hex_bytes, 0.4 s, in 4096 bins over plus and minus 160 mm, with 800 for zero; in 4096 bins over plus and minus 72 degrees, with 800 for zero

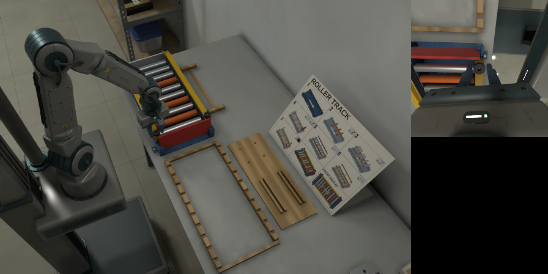R -191 1059 844, 0 100 0, -85 0 -53, 33. Base. Camera 1967, 0 79 61, 100 0 0

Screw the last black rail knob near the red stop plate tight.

7FC7FC80380680330DD3E800800800
